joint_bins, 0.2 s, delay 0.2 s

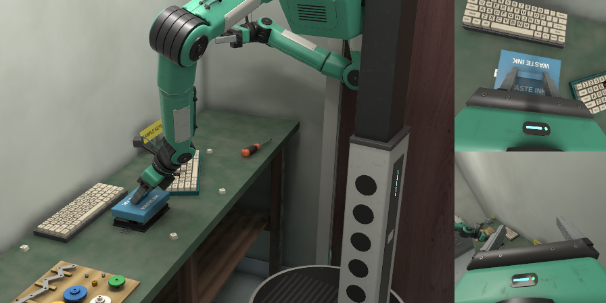R joints -5 4 -7 117 76 -55 120, 511 -44 378, 50 86 -2, 86 -51 -4, 110. L joints 15 77 -83 102 -29 -34 -57, 357 522 69, 60 11 -79, 18 -98 0, 53. Torso joints 902. Camera -617 1539 801, 51 -76 -40, -83 -55 -1

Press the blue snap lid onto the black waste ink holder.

128 128 128 128 128 128 128 255 127 124 129 122 125 129 131 101 128
